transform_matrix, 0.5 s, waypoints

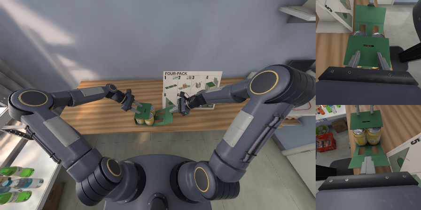R 442 -93 126, 9 69 -72, 99 -12 0, 0. L 468 129 112, -9 -70 -71, -99 12 0, 47. Base. Head 0 53. Camera 47 0 717, 60 0 -80, 0 -100 0
right matrix: 0.083 0.993 0.085 0.442 0.711 -0.119 0.693 -0.093 0.698 0.003 -0.716 0.126; gripper: 0.000
left matrix: -0.088 -0.992 -0.087 0.468 -0.703 0.124 -0.700 0.129 0.706 0.000 -0.708 0.112; gripper: 0.047
base: 0.000 0.000 0.000
head: 0.000 0.923

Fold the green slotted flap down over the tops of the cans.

right matrix: 0.066 0.993 0.099 0.438 0.546 -0.119 0.829 -0.128 0.835 -0.001 -0.550 0.062
left matrix: -0.088 -0.992 -0.087 0.468 -0.703 0.124 -0.701 0.128 0.706 -0.001 -0.708 0.112; gripper: 0.048
